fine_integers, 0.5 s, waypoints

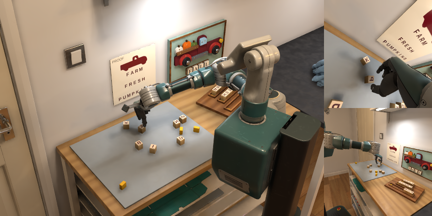R 619 -160 70, -5 -9 -99, 89 -45 0, 23, tips 15 20 125, 15 73 126, 6 44 74, -10 41 66, -22 39 59. Base. Camera -325 937 1220, 48 -64 -60, -80 -61 0
61921,-15986,6955,26280,16122,-1394,2291,1530,2044,12454,1539,7294,12584,580,4377,7393,-976,4059,6573,-2161,3935,5903,0,0,0

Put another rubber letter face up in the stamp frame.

61911,-15888,6881,30958,4720,-520,2257,1547,2003,12455,1526,7268,12579,570,4398,7407,-977,4059,6586,-2134,3895,5819,5,3,-1
